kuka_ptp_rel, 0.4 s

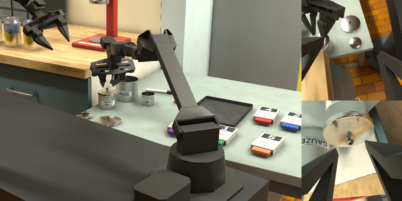R joints 57 58 43 1 41 -2, 439 127 94, 33 53 -79, -86 52 -1, 34. L joints 19 -14 128 51 58 63, 317 240 241, 5 -71 -70, -93 22 -29, 66. Camera -840 -988 643, 76 55 -34, 60 -80 3

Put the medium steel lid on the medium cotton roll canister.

R: PTP_REL {A1 0.00, A2 -11.02, A3 9.95, A4 -0.20, A5 0.14, A6 0.08}
